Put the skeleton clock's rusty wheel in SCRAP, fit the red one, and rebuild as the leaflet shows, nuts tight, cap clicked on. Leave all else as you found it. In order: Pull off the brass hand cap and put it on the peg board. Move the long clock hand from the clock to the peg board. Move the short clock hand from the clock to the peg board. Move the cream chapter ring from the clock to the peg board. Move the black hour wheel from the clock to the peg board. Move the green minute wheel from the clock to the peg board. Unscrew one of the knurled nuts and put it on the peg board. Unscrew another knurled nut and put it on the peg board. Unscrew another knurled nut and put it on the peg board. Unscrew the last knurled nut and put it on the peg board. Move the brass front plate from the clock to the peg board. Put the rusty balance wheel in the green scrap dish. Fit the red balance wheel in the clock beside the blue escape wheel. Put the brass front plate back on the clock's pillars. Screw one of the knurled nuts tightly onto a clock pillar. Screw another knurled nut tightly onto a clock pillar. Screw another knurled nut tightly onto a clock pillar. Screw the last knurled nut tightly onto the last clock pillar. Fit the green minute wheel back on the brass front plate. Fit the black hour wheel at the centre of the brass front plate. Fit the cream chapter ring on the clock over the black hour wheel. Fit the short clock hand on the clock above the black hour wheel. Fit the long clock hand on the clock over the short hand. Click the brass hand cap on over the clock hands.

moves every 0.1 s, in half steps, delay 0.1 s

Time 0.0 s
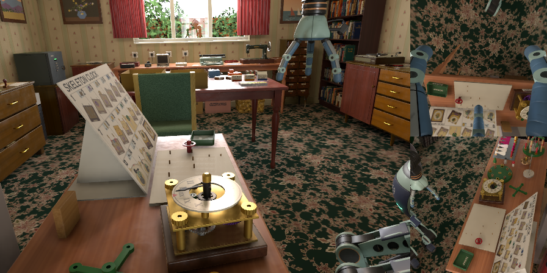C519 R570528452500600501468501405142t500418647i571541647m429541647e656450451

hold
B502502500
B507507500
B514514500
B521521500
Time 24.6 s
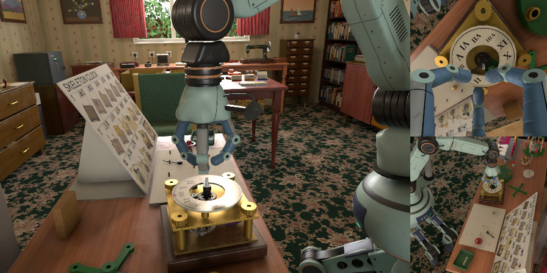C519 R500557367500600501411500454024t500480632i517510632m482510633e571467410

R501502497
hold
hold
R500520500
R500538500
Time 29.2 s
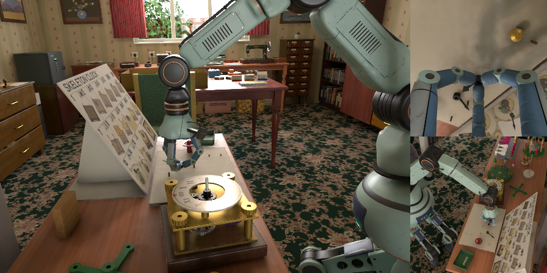C519 R482585424500600500403500476010t500487632i511506632m489506632e557477428

R500512500
hold
hold
hold
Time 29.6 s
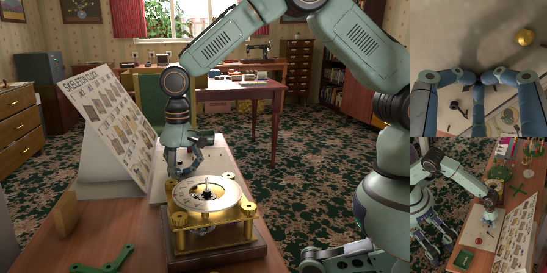C519 R482589424500600500403500476010t500487632i511506632m489506632e556478428

hold
R500502500
R500504500i496496496m504496497
R500506500
R500500500
hold
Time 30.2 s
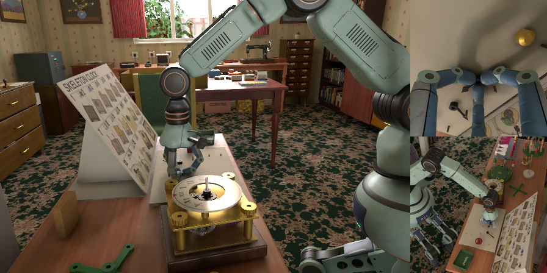C519 R482589424500600500403500476010t500486632i511506632m489506632e556479428

hold
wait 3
Rt500503499i497498498m503497498
Rt500501499i498499499m501499499
Rt500499500i501500500m499500500
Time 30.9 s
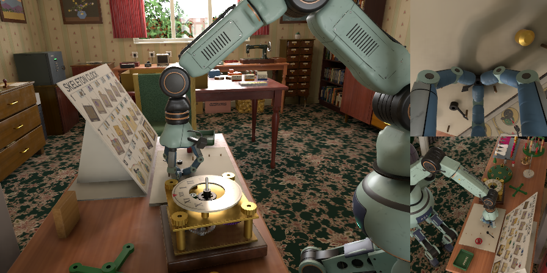C519 R482589424500600500403500476010t500486632i511506632m489505632e556479428

R502500499t500497500i502501500m498501500
Rt500495500i504502500m496503500
R500500500t500494500i505503500m494504500
Rt500497500m496503500
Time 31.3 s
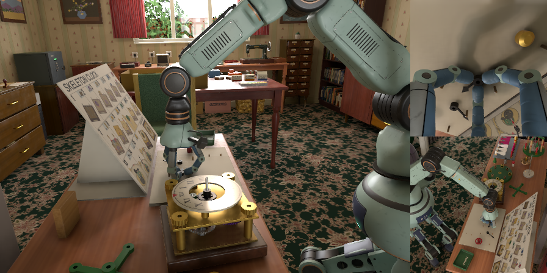C519 R482589424500600500403500476017t500482632i514507632m486507632e556478428

hold
Ri501501500
hold
R500498500
R500482500
R500464500
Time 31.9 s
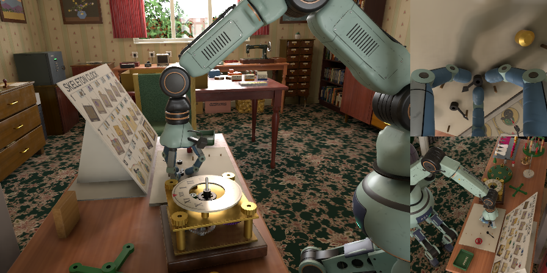C519 R482589424500600500403500476024t500480632i517509632m483509632e556478428

R500446500
R500430500
R502418499
R502412499
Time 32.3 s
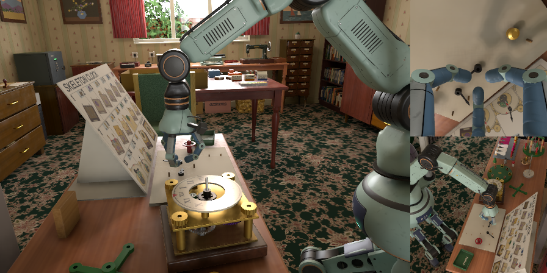C519 R482578424500600500403500476024t500480632i517509632m483509632e560474428

R503412492500502500500
R506414481
R513428457
R521444432
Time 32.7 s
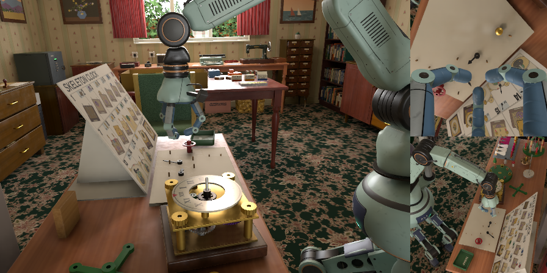C519 R483559422499600500403499477024t500480632i517509632m483509632e567469428

R527468414
R529490405
R530498403
R532500402
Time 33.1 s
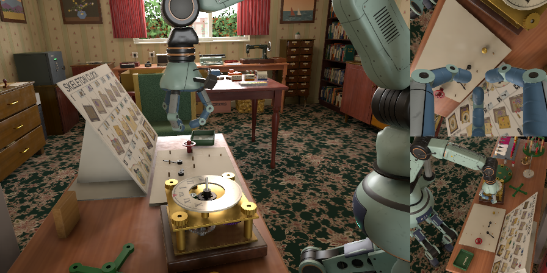C519 R488551405499600501403499477024t500480632i517509632m483509632e571465423

R532500402
R531502400499502498500
R529504401
R528506404
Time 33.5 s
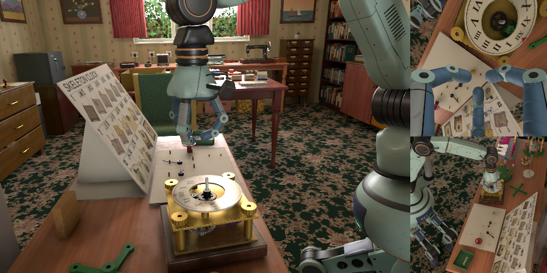C519 R495551383499600501403500477024t500480632i517509632m483509632e573465416

R523512424
R517516450
R509512475
R503506492
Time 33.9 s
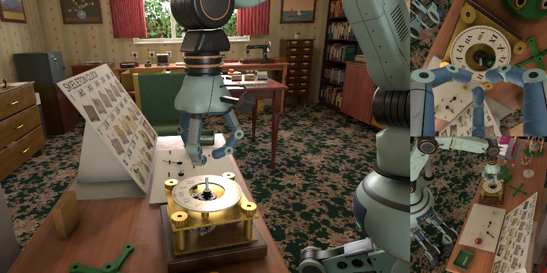C519 R500553367500600501403500478024t500480632i518509632m483509632e572466410

hold
hold
Rt500496500i503502500m497502500
Rt500487503i513508505m486508505
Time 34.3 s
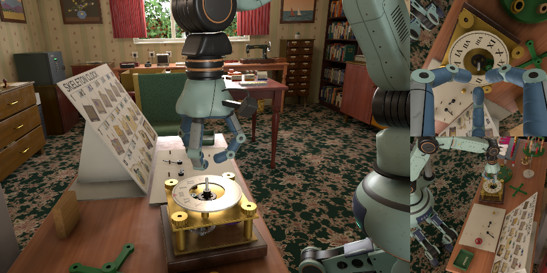C519 R500554366500600500403500478024t500480632i518509632m483509632e572466409

Rt500483510i519512513m480512513
Rt500469513i526516512m473516512
Rt500466510i531518508m469518508
Rt500463505i532518504m469518504
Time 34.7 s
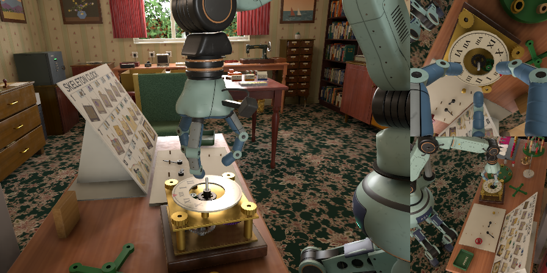C519 R500554366500600500403500478068t500459642i536521644m463521644e572466409

Rt500472501i523513501m477513501
Ri514508499m487508499
Ri505503499
hold
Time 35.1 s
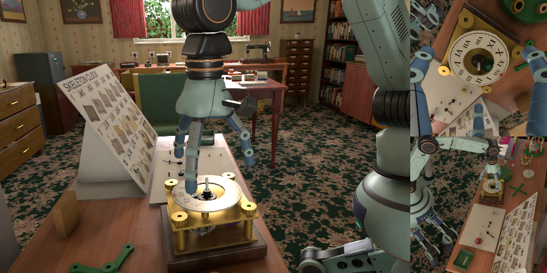C519 R500554366500600500403500478142t500420647i569540647m431540647e572466409

Rt500503500i497498500m503498500
R500502500t500506501i496498502m504498502
R500506500t500502500i498499500m501499500
R500510500t500501500i497498501m503498501
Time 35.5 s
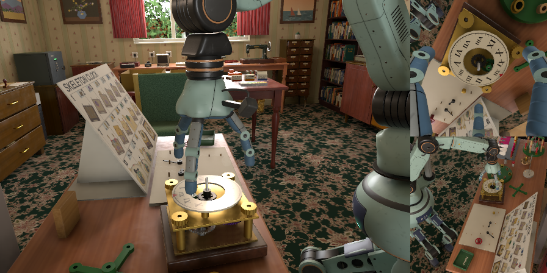C519 R500554366500600500403500478140t500422647i568539648m432539648e572466409

R500510500t500499499i500500499m500500499
R500508500t500502500i498499500m502499500
R500508500t500500499i501501499m499501499
R500508500
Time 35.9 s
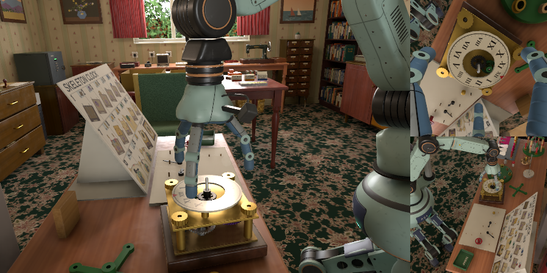C519 R500556366500600500403500478137t500423647i566538647m434538647e572467409

R500510500
R500510500
R498508501
hold
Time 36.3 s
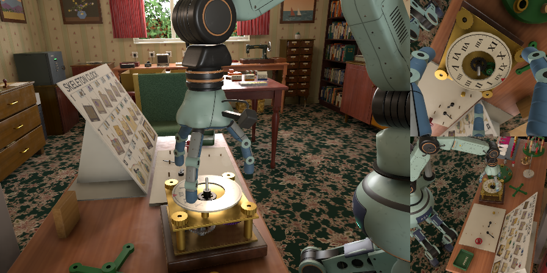C519 R500558366500600500403500478139t500422646i567539647m433539647e571467409

hold
hold
R502518499
R501536497
R499540498
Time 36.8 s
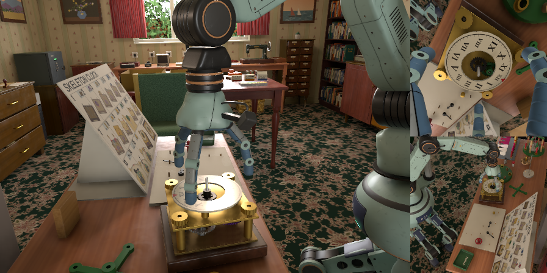C519 R500560366500600500403500478139t500422646i567539647m433539647e571467409

R500530500
R501516502
hold
hold
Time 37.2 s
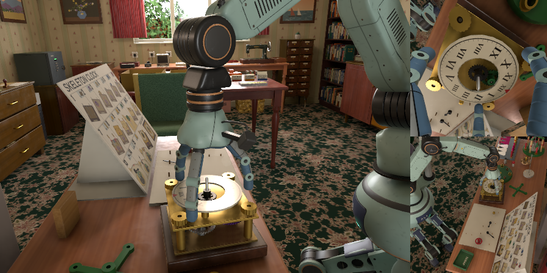C519 R500566366500600500403500477139t500422646i567539647m433539647e569469408

hold
Rt500513501i490494500m510494500
hold
Rt500510500i491494500m509495500
Rt500497500i500499500m500499500
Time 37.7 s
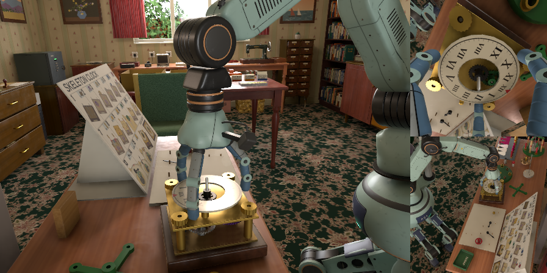C519 R500566366500600500403500477123t500431647i561535647m439535647e569469408

Rt500499501i494497502m505497502
Rt500504502i489494502m510494502
Rt500507502i488493502m512493502
R500500500
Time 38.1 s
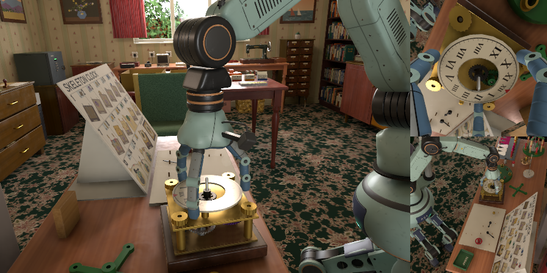C519 R500566366500600500403500477123t500429647i560534647m440534647e569469408

hold
hold
R500486500
R500472500
R502460504498496501500
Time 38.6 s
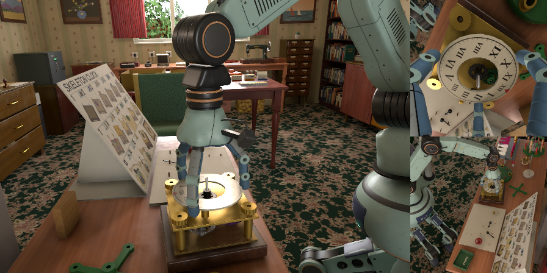C519 R500565366500600500403500478122t500429648i559534647m441534647e569469408

R502454512500492500500
R503454544500484500500
R504460577500476500500
R508474600500472500500
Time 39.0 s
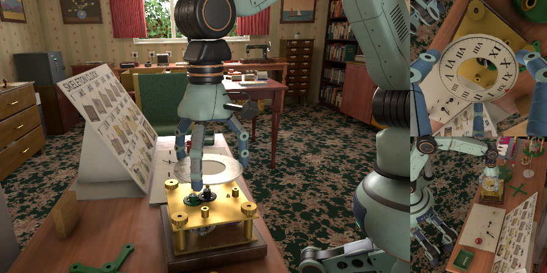C519 R500555372499600500405499469122t500429648i559534647m441534647e573465411

R509490611500470500500
R510498613500470500500
R508500613502470499500
R508500613502470499500
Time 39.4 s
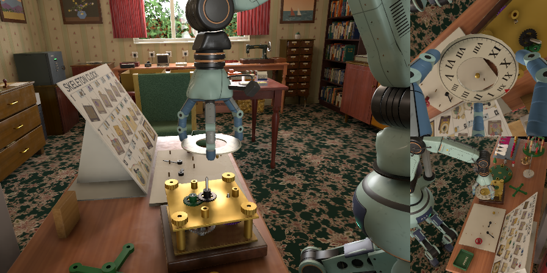C519 R502553396500600499414499448122t500429648i559534647m441534647e580460422

R508500613502470499500
R510500613503470501500
R508500613501470502500
R508506613502470499500
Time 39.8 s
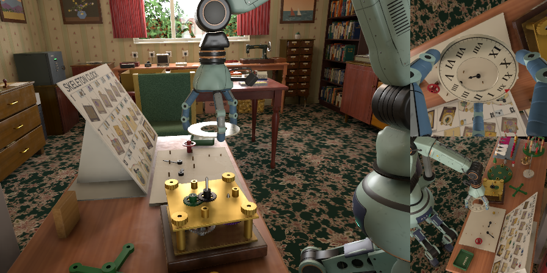C519 R504553421500600499428499430122t500429648i559534647m441534647e585458428

R507514607502470499500
R506542589503470501500
R503570566503472501500
R500588534502474499500
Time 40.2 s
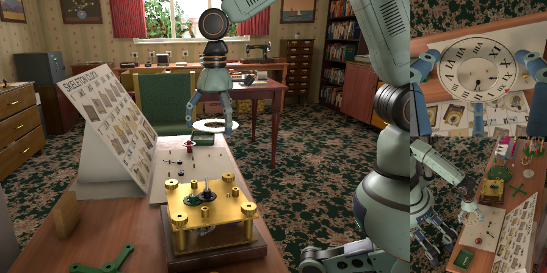C519 R506560442500600499446499416122t500429648i559534647m441534647e585458433

R500596513502474499500
R501586502501482502500
R502570499501490502500
R502548499
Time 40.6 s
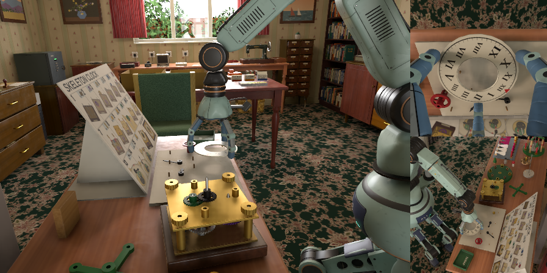C519 R506579445500600499460499408122t500429648i559534647m441534647e576463436

R499528498
R500512500
hold
hold
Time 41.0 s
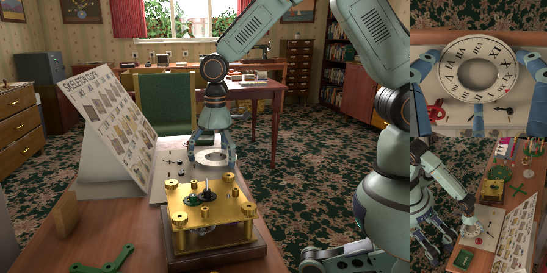C519 R506584445500600500461500408122t500429648i559534647m441534647e573465436

R500500500
hold
hold
hold
R500500500
hold
hold
hold
R500500500
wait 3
Rt500505501i492495502m508495502
R500502500t500502501i497498501m503498501
Rt500499500i501501500m499500500
Rt500497500i502502500m498502500
R500502500t500495500i504503500m496503500
Rt500494500i506504500m494504500
Rt500496499
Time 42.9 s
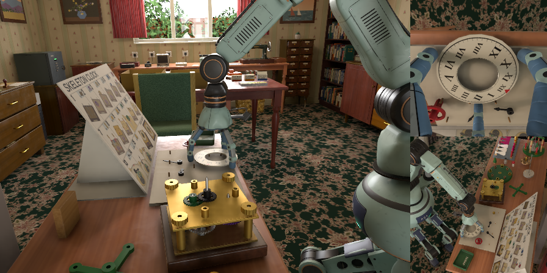C519 R506584445500600500461500408132t500424648i563536647m437536647e573465436

Rt500499499m497502499
hold
hold
R500498500
R500488500
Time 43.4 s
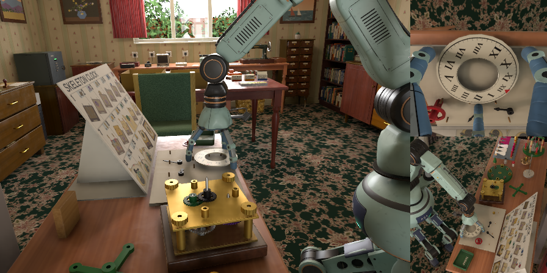C519 R506584445500600500461500408139t500422647i567538647m433538646e573465436

R500476500i500501499
R500470500
R500470500
R500480500i501500500
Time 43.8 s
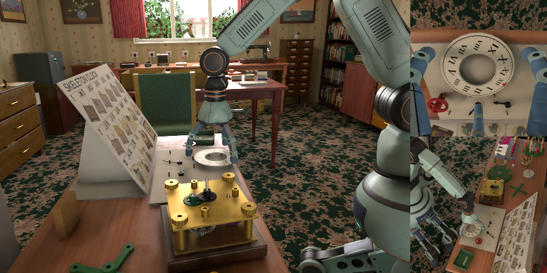C519 R506579446500600500461500408139t500422647i567539646m432539646e575464436

hold
hold
hold
R500478500500506500500t500511500i490494500m510495500
R499454498500512500500t500512500i489494500m511494500
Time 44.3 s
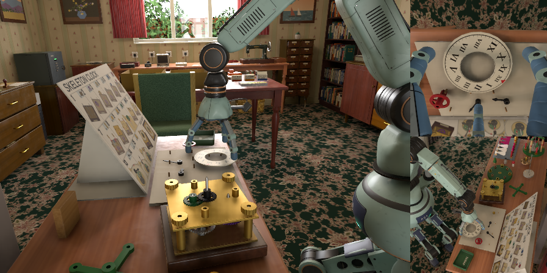C519 R506578446500600500461500408140t500422647i568539647m432539646e576463435

R500432496500518500500t500510500i490494500m510494500
R501418488500522500500t500506500i490494500m510494500
R497422465499526498500t500504500i490494500m511494500
R495434439499526498500t500505500i490494500m510494500
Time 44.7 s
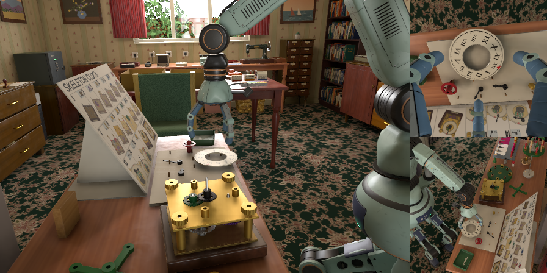C519 R506564444500600500449500414111t500435647i555532647m445531647e583459434

R495458417499526498500t500506500i490494500m510494500
R493480402500528500500t500508500i490494500m511494499
R492496395500528500500t500509500i490494496m511494495
R492500395499528498500t500509500i490494492m510494491
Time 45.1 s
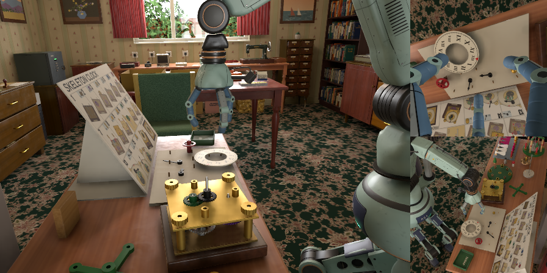C519 R505554427500600500433500426086t500443647i542524647m458524646e586457430

R492500395497530499500t500509500i488494487m511494488
R492500395498528501500t500510496i490494490m510494491
R492500395498528501500t500512491i491495494m509495495
R491500394497528499500t500512488i491495498m508495498
